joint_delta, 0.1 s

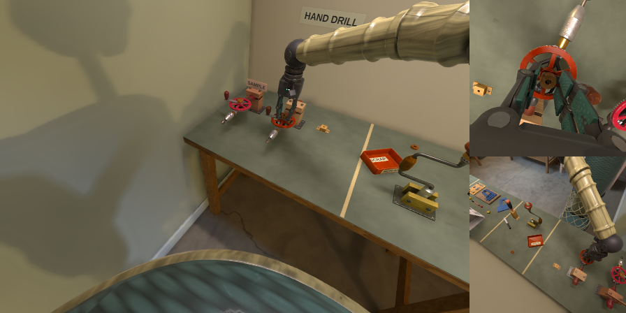R joints 118 -3 49 70 -45 -66 50, 830 178 910, 0 0 -100, -4 100 0, 33. Torso joints 540. Base. Camera 121 37 1388, 60 32 -73, 47 -88 0

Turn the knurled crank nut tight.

R479516538500454479268500 B500500500
